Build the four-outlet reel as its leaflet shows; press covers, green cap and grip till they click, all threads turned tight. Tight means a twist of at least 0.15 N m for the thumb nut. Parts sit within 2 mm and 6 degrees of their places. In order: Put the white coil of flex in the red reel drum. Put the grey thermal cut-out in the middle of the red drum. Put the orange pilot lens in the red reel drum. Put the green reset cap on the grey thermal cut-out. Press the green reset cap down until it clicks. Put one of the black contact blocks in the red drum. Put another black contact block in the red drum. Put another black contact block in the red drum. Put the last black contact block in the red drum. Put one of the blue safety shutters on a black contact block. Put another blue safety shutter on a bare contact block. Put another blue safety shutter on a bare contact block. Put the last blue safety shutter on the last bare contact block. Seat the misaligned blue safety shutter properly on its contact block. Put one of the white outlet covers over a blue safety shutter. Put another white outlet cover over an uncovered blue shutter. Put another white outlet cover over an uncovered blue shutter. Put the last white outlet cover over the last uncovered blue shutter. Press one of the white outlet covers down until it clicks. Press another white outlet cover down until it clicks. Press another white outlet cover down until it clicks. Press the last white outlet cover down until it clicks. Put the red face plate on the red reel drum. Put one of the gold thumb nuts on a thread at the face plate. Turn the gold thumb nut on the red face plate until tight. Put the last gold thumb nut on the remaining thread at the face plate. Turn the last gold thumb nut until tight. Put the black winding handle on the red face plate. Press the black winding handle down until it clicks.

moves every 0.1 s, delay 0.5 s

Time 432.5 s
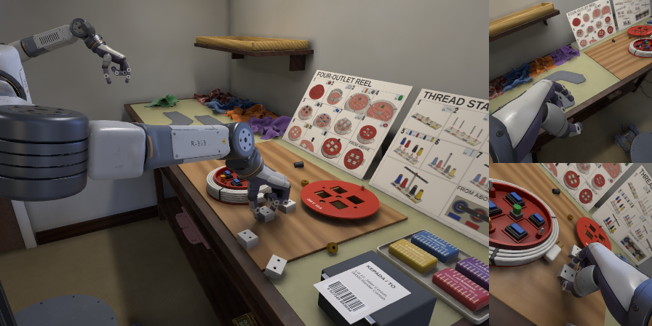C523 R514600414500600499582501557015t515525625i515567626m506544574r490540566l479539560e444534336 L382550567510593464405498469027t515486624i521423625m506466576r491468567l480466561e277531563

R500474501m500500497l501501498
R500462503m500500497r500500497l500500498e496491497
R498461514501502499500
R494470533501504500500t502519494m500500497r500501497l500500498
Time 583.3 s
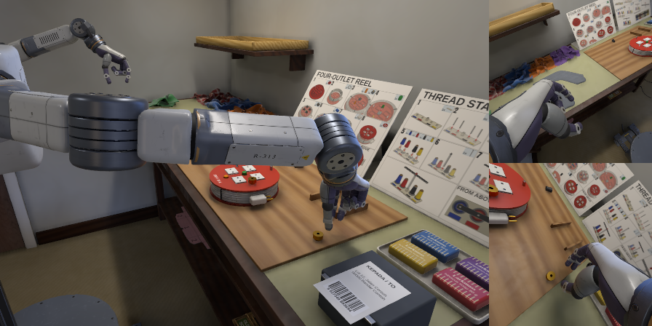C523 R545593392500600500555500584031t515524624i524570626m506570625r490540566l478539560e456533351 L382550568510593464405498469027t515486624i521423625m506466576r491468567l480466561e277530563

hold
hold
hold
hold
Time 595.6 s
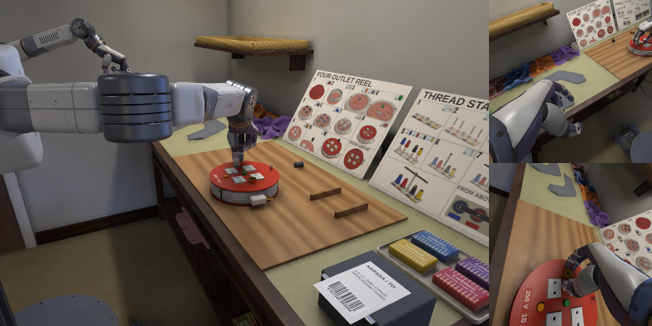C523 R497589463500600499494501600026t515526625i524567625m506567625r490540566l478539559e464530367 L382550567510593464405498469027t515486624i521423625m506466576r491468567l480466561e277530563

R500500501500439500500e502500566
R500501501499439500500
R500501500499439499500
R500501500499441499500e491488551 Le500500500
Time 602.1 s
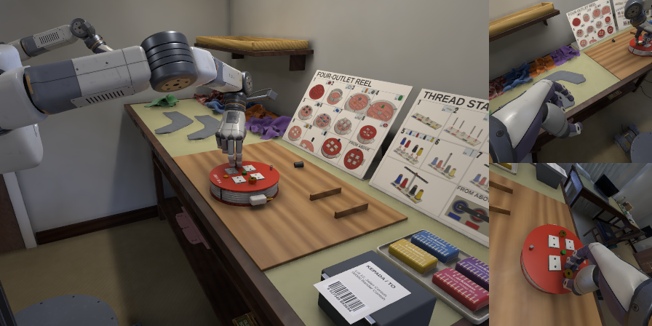C523 R497590463500600500492500400023t515528625i524565625m506566625r490543557l478542551e464516419 L382550567510593464405498469027t515486624i521423625m506466576r491468567l480466561e277530563

R499499500500440500500r500500502
R499499500500440500500r500500502l501500501e501508441
R499499499501440500500r500500502l501500501
R500500499501441500500
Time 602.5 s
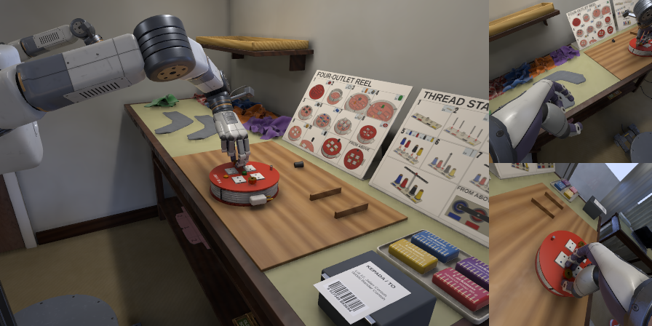C523 R497589463500600500563500423027t515526624i524568625m506568626r490540563l478540556e465510406 L382550567510593464405498469027t515486624i521423625m506466576r491468567l480466561e277530563

R501500499501443500500
R501500500500447500500l500499501e492510462
R501500500500453500500
R501500500501459501500
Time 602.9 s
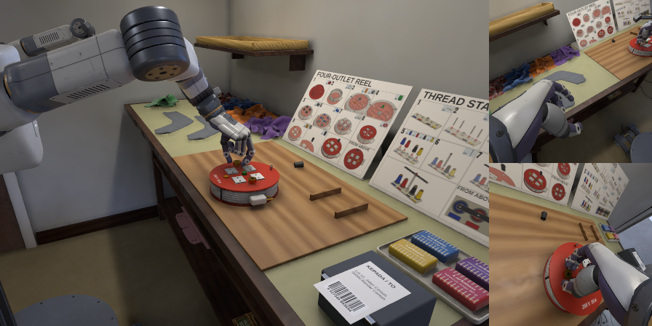C523 R496589464500600500600500492027t515526624i524568625m506568626r490541565l478540558e465512384 L382550568510593464405498469027t515486624i521423625m506466576r491468567l480466561e277530563

R502500499501463501500
R502500499501464500500e501520492
R502500500500463500500e503530494
R501501499500462500500
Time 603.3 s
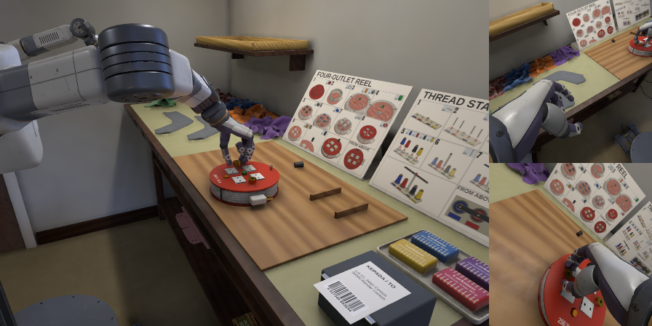C523 R496589463500600499578500563027t515526624i524568625m506568626r490541566l478539559e462516369 L382550567510593464405498469027t515486624i521423625m506466576r491468567l480466561e277530563

R501500500500459500500
R500500500500455500500
R500500501500451500500
R500501500500446500500
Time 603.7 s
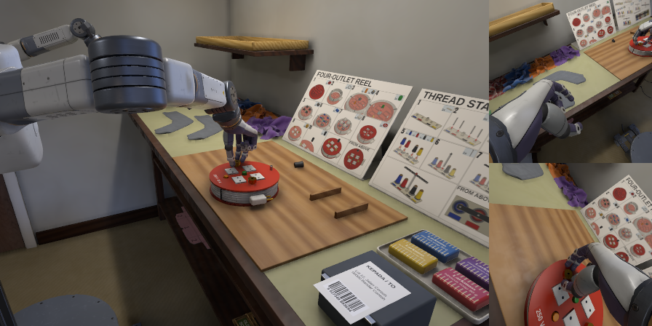C523 R496589463500600500538500593027t515526624i524568625m506568626r490540566l478539560e462523365 L382550567510593464405498469027t515486624i521423625m506466576r491468567l480466561e277530563

R500501500501442500500
R500501500500439500500e509508560
R500501501500439500500
R500500501499439499500e502499568
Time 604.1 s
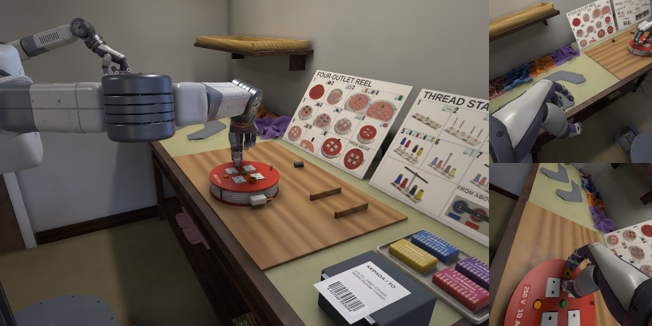C523 R497589463500600499483501599027t515526624i524568625m506568626r490540566l478539560e465531371 L382550567510593464405498469027t515486624i521423625m506466576r491468567l480466561e277530563

R500501501499439499500
R501500500499439499500e492492559
R500500500499443499500e492486547
R501499499498462499500
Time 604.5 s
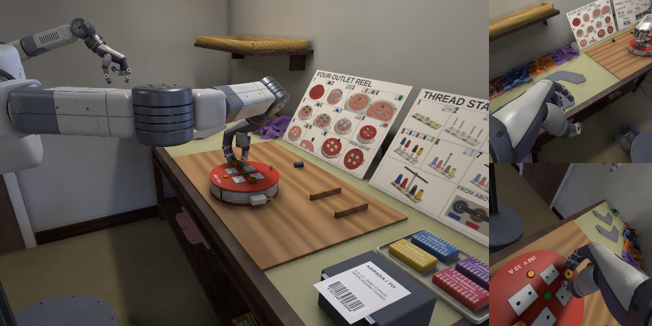C523 R497589463500600500419500559027t515526624i524568625m506568626r490540566l478539560e469535392 L383550567510593464405498469027t515486624i521423625m506466576r491468567l480466561e277530563

R501499499498483499500
hold
hold
hold
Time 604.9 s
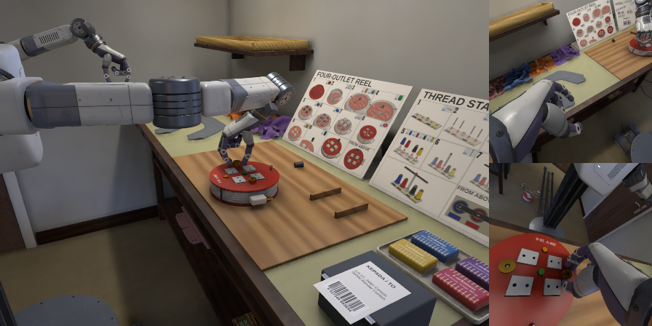C523 R497589463499600501402500482027t515526624i524568625m506568626r490540566l478539560e467533414 L382550567510593464405498469027t515486624i521423625m506466576r491468567l480466561e277530563

Rt500505500i500496500m500494499
hold
Ri500496500m500495500
Rt500504500i500496500m500496500
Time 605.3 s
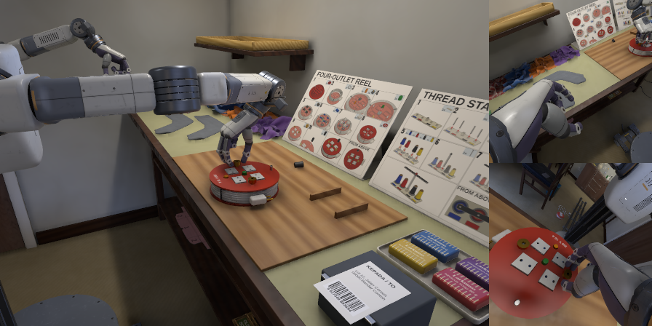C523 R497589463500600500409500459027t515526624i524568625m506568626r490540566l478539560e466532417 L382550567510593464405498469027t515486624i521423625m506466576r491468567l480466561e277529563

Rt500499500i500496500m500496500
Ri500496500m499500500
Rm500501500
Rt501507499m500497499r500500499
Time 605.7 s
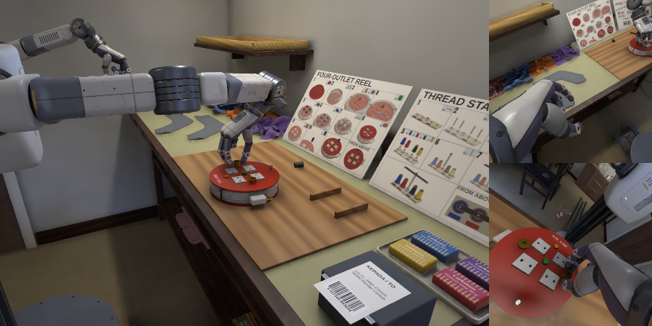C523 R497589463500600500409500459019t515529624i524564625m506563625r490540566l478539560e466532417 L382550567510593464405498469027t515486624i521423625m506466576r491468567l480466561e277529563

Rt501512497i499497498m500495498r500500497l501501497
Rt501508498i499498499m500496499
R500500500500512500500t501508498i499497499r500500497e501498494
R500500500500533500500t501509498i499496499m500495498r500500497l501500498
R500500500501552500500i499495499l501500498
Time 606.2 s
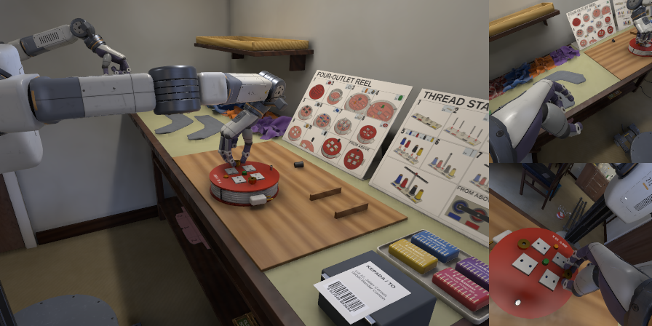C523 R497589463500600499409500459017t515529624i524561626m506562625r490540566l478539560e466532417 L382550567510593464405498469027t515486624i521423625m506466576r491468567l480466561e277529563

R500501499501559500500t501510498r500500497l500500498e508501446
R500500499501552500500t501511497i499494498m499494498r500500497l500500498
R500500500500538500500t501512496m499493497l500500498
R500500501500526500500t502514496i499493498m500492497r500501497l500501498
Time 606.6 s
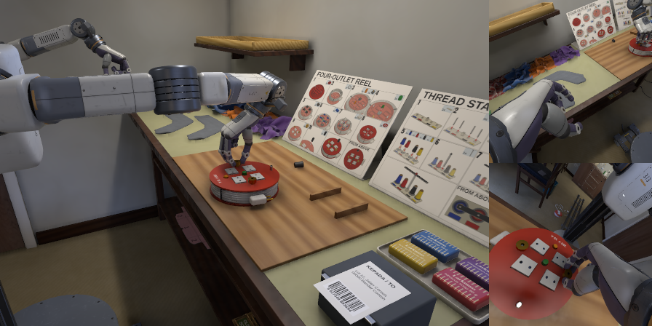C523 R497589463501600499403500476015t515531624i524561625m506561625r490540562l479540556e467532415 L382550568510593464405498469027t515486624i521423625m506466576r491468567l480466561e277529563

R500500500501521500500l500501498e500497477
R500500500501520500500t502509497i499495498m500495498r500501498
R500500500501520500500r500501498l500501499
R500500500500528500500t502510497l500501499
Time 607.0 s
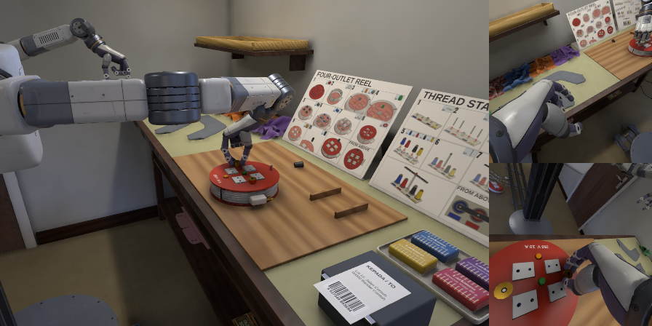C523 R497589463500600499409501542014t514532624i524561625m506561625r490540559l479540554e469532396 L382550567510593464405498469027t515486624i521423625m506466576r491468567l480466561e277530563

R500500500500542500500r500501499e492491458
R500500499500552500500
R500500499501554500500t501511497r499501500
R500500500501551500500t501512497i498494499m500494498e488478469
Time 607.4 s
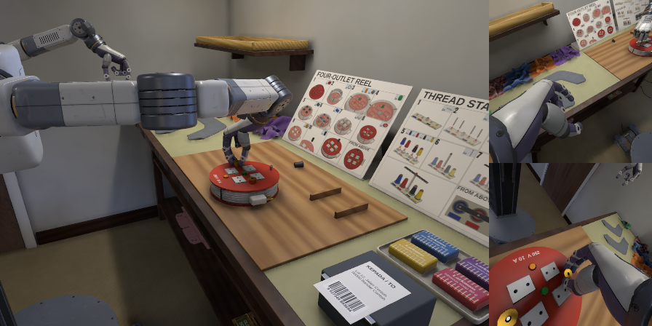C523 R497589463500600500425500566014t515531624i524561625m506560625r490541557l478541552e468531387 L382550567510593464405498469027t515486624i521423625m506466576r491468567l480466561e277530563

R500500500500545500500t501514496i498493498m500493497
R500500500500539500500e492468493
R500500501500535500500
R499500500500534500500t502513496e496481501
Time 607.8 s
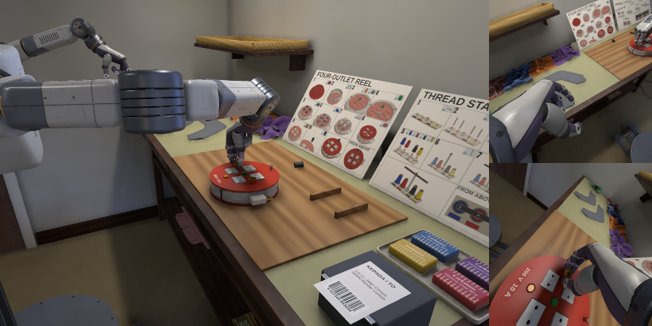C523 R497589463500600499476501597014t515532624i524561625m506561625r490542556l478542551e465527372 L382550567510593464405498469027t515486624i521423625m506466576r491468567l480466561e277530563

R499500500500534500500e499497500
R500501500500534500500e502509500
R500500500500536500500e505516504
R500500500500544500500e508518511
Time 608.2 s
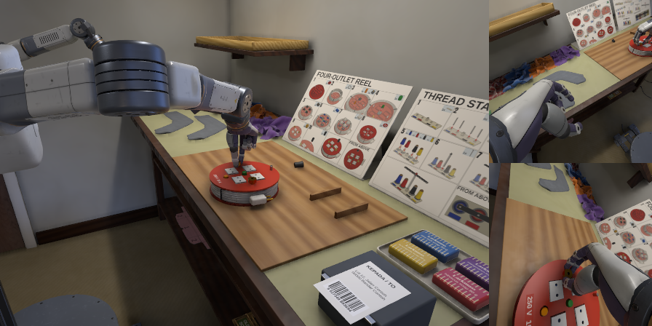C523 R497589463500600500531501595014t514532624i523561625m506560625r489543556l478542551e462516367 L382550567510593464405498469027t515486624i521423625m506466576r491468567l480466561e277530563

R500500500500552500500
R500500501500558500500
R500500501499560500500e511496550
R501500501499561500500
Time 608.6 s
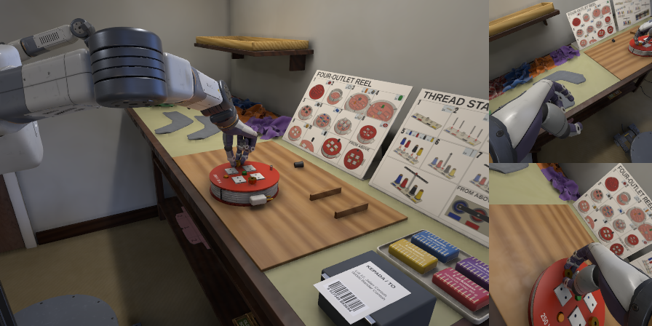C523 R496589463500600500569500572014t514532624i523561625m506561625r489543556l478542551e462517367 L382550567510593464405498469027t515486624i521423625m506466576r491468567l480466561e277530563

R501500501499562500500e506498558
R500500500499562500500e502497557
R500500500499561501500
R500500500499561501500e498505549
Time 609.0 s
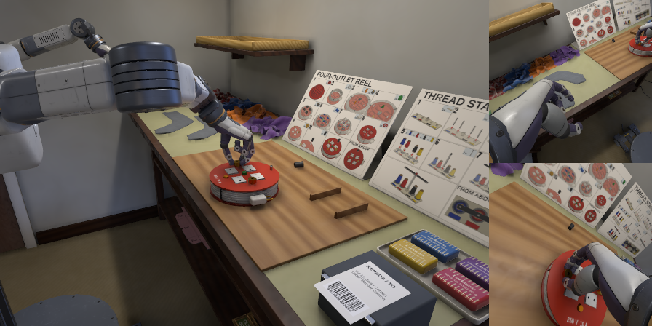C523 R496589463499600501600500508014t514532624i523561625m506560625r489543556l478542551e466520380 L382550567510593464405498469027t515486624i521423625m506466576r491468567l480466561e277530563

R500501500499561501500e494499547
R500500500499562501500e491494545
R500500500500560501500e492499537
R500500501500541501500
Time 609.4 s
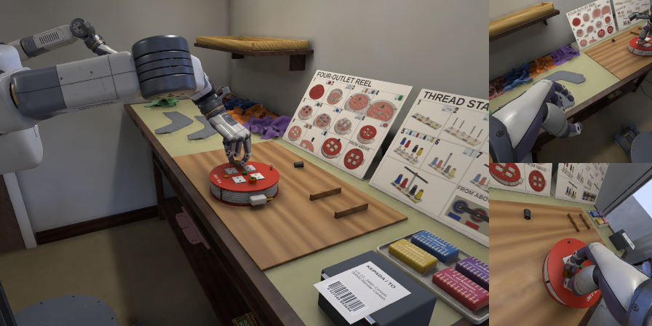C523 R497589463501600501574500433014t514531624i523560625m506560625r489543556l478542551e467519400 L382550567510593464405498469027t515486624i521423625m506466576r491468567l480466561e277530563

R500500501500519501500
hold
R499500500
Rt504514496i500495498
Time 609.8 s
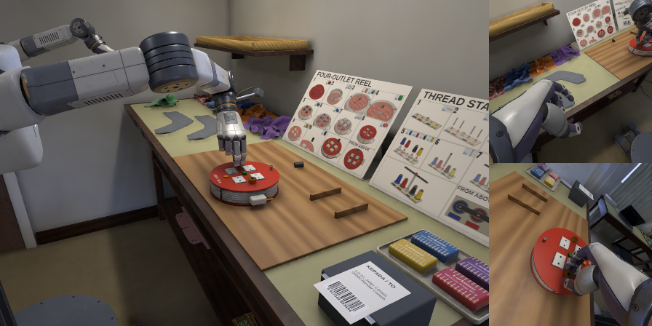C523 R497589463501600500504500400014t514531624i523560625m506560625r489543556l478542551e465518417 L382550568510593464405498469027t515486624i521423625m506466576r491468567l480466561e277530563

hold
hold
R500500500500505501500t502511497i499496499m499494498
R500500500500507501500t501504499i499498500m500498499
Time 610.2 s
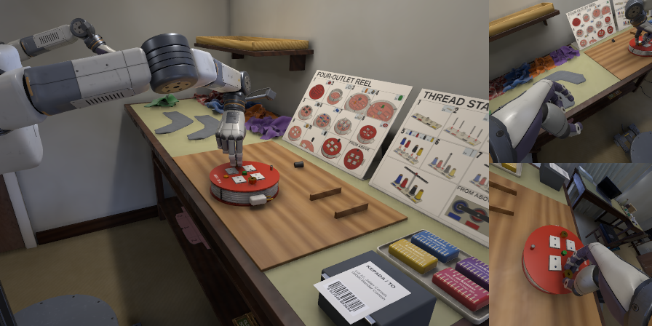C523 R497589463501600500487500401014t513531624i523560625m506560625r489543556l478542551e465519419 L382550567510593464405498469027t515486624i521423625m506466576r491468567l480466561e277530563

R500500500500503500500t499499500i500501500m500501500
R500500500500492500500t499497500i500503500m501503500
R500499500500472500500t500496500i500505500m500505500
R500499500500454500500e500480481
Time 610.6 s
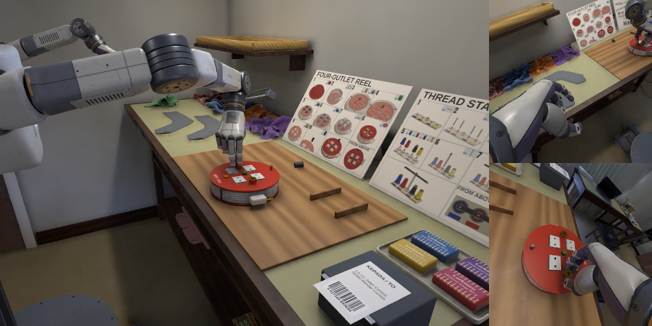C523 R497589463501600500485500401014t515531624i524561625m506560625r489543556l478542551e465520419 L382550567510593464405498469027t515486624i521423625m506466576r491468567l480466561e277530563

R499499500500442500500t500498500i500502500m500504500
R499499500500440500500t500499500i500501500r500498504l500499501
R499499500500439500500r500499504l501498505e501482461
R500499500500440500500i500501500r500498507l501499504
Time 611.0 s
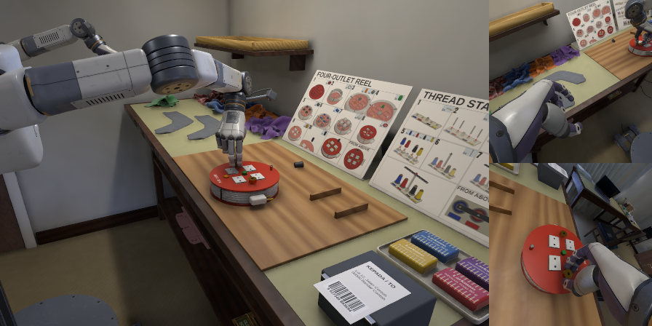C523 R497589463500600500496500400020t514529624i524564625m507563625r489543556l478542551e465519418 L382550567510593464405498469027t515486624i521423625m506466576r491468567l480466561e277530563

R499499500500440500500t501500500l501498504
R499500500500440500500r500499505l501498503e501508442 L500500500
R500500499500440500500r500500502l501499503
R501500499500441500500r500500502e495512443
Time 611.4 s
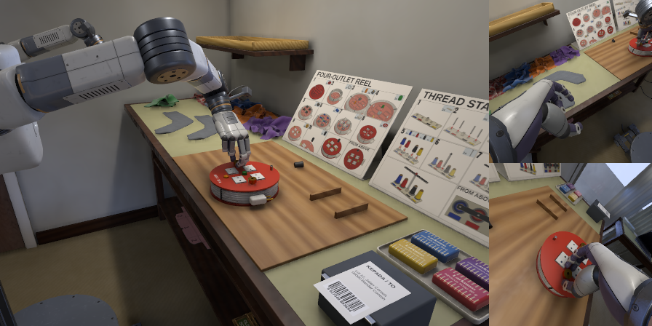C523 R497589463500600500568500427025t514527624i524566625m507567625r490541559l478540552e465511406 L382550567510593464405498469027t515486624i521423625m506466576r491468567l480466561e277530563

R501499499501443500500
R500499499501446500500l500500501e491507459
R500500499501452501500
R501500500500458501500
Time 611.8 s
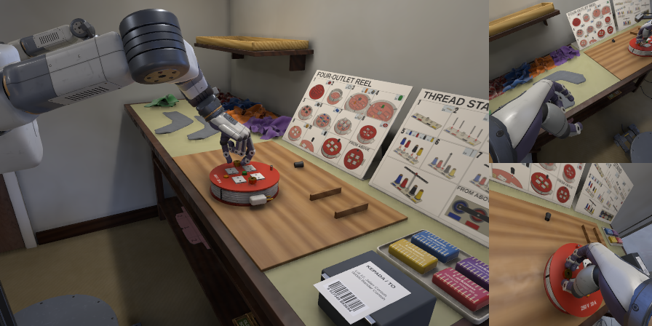C523 R496589463500600500600500499025t515527624i524567625m507567625r490540565l479538558e465512385 L382550567510593464405498469027t515486624i521423625m506466576r491468567l480466561e277530563

R502500500500462500500
R502500500501464500500e501519492
R502500500501463500500e503532492
R501500500501463500500e505536498
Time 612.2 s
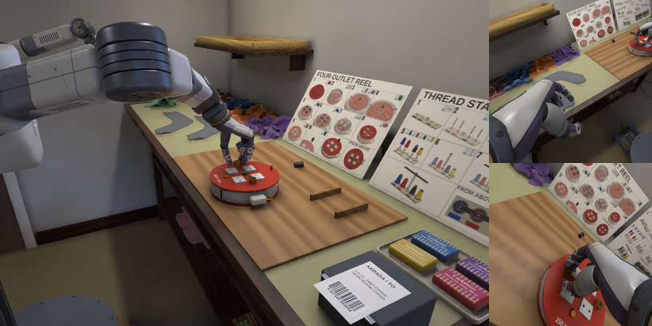C523 R496589463500600499575501566025t515527624i524567625m507567625r490540566l479538559e462515369 L382550567510593464405498469027t515486624i521423625m506466576r491468567l480466561e277530563

R501501499500461500500
R500501499500456500500
R500500500500451500500
R500500500500446500500
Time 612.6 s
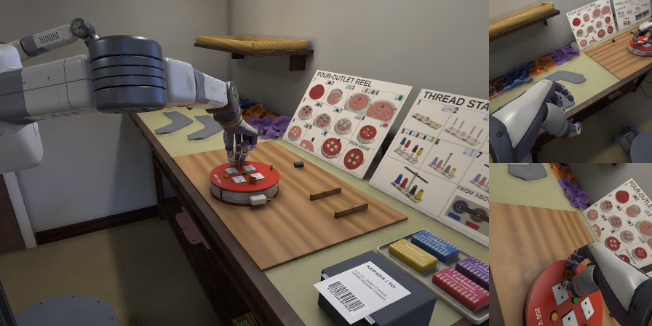C523 R496589463500600500534500594025t515527624i524567625m507567625r490540566l479538559e462522365 L382550567510593464405498469027t515486624i521423625m506466576r491468567l480466561e277530563

R500501501500442500500e512509551
R500501501500440500500
R500500501500439500500
R500500501499440500500e501501566
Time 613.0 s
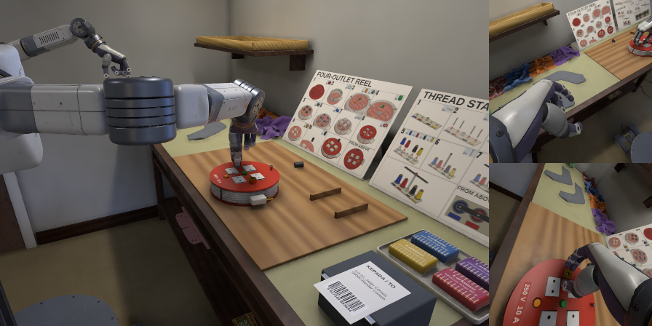C523 R497589463500600499478501598025t515527624i524567625m507567625r490540566l479538559e465532370 L382550567510593464405498469027t515486624i521423625m506466576r491468567l480466561e277530563

R500501500499439499500
R501501500499439499500
R501501500499440499500e491489552
R501500500498457499500
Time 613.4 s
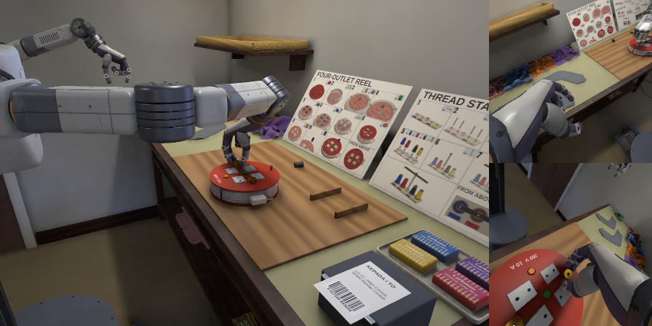C523 R497589463500600500415500553025t515527624i524567625m507567625r490540566l479538559e469535391 L382550567510593464405498469027t515486624i521423625m506466576r491468567l480466561e277530563

R501498499498479499500
R501500498499495499500
hold
R501500500
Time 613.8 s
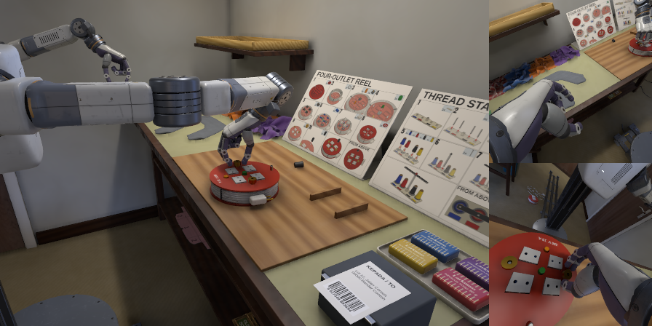C523 R496590463499600501403500476025t515527624i524567625m507567625r490540566l479538559e467534414 L382550567510593464405498469027t515486624i521423625m506466576r491468567l480466561e277530563

Rt500504500i500496500m500495500
hold
Rt500504500i500496500
Rt500499500i500496500m500495500
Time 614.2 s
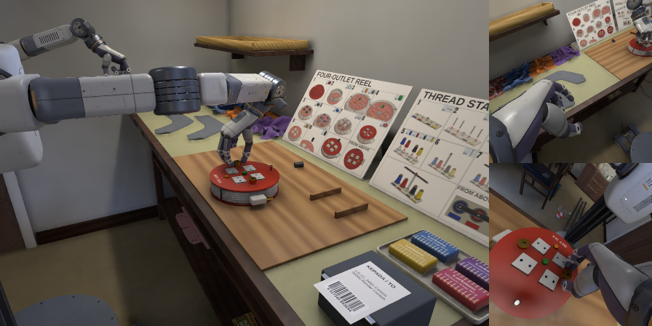C523 R497589463500600500409500459025t515527624i524567625m507567625r490540566l479538559e467532417 L382550567510593464405498469027t515486624i521423625m506466576r491468567l480466561e277529563

Ri500496500m500495500
Ri500496500m499500500
Ri500495500m500501500
Rt500504500i499499500m500497499
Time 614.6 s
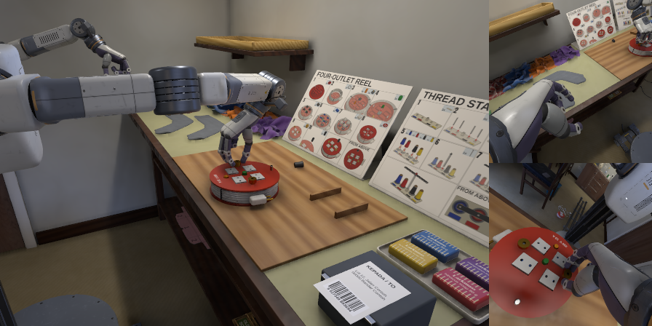C523 R497589463500600500409500459019t515529624i524563625m507562625r490540566l479538559e466532417 L382550567510593464405498469027t515486624i521423625m506466576r491468567l480466561e277529563

Rt501509498i499497499m500494498r500500498l500501499
Rt501509498r500500497l501500497
R500501500500508500500t501509497i499495498m499494498l501501497e501498497
R500501500500529500500r500500497
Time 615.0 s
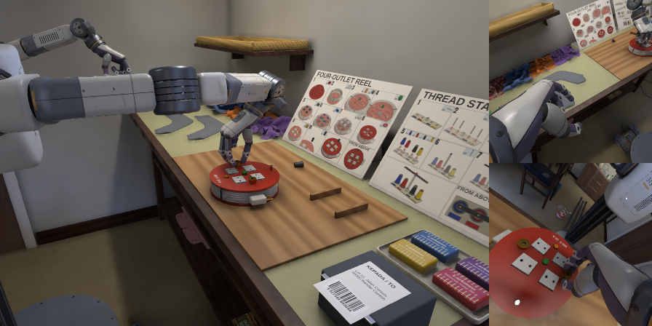C523 R497589463500600500409500459018t515528624i524560626m506562626r490540566l479538559e467532417 L382550567510593464405498469027t515486624i521423625m506466576r491468567l480466561e277529563

R500500500500548500500t500508498r500500497l501501498
R501500500501559500500l500500498e508500450
R501500500501560500500t500510497m500494497r500500497l500500498
R500500499500561500500t501511497i499495498m500493497l500500498
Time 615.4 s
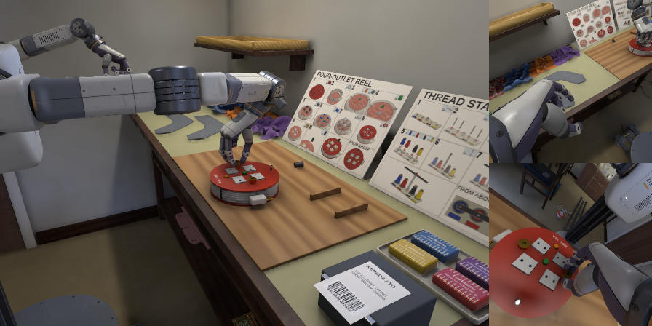C523 R497589463500600500408500462015t515530624i524559625m506560625r490540563l479539557e467532417 L382550567510593464405498469027t515486624i521423625m506466576r491468567l480466561e277530563

R500500499500561500500t501512497i499494498m500492497r500501497l500501498e496494433
R500500500501561500500m500492497l500501498
R500500499501560500500r500501498
R500500499501556500500r500501498l500501499e487485453
